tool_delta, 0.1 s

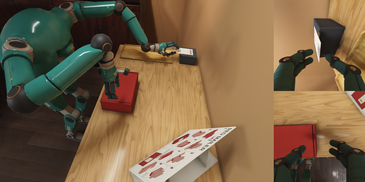R -84 525 483, 13 99 -2, -14 0 -99, 58, tips 0 -43 146, 12 33 147, -12 32 147. L 304 641 1016, 96 20 21, -22 98 3, 30, tips 0 24 146, 12 -23 147, -12 -23 147. Base. Camera 1499, 2 73 68, 100 -3 0

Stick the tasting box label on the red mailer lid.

R500500500500500500486t500511500i500494500m500495500 L505499514506500498499t500500500i500500500m500500500
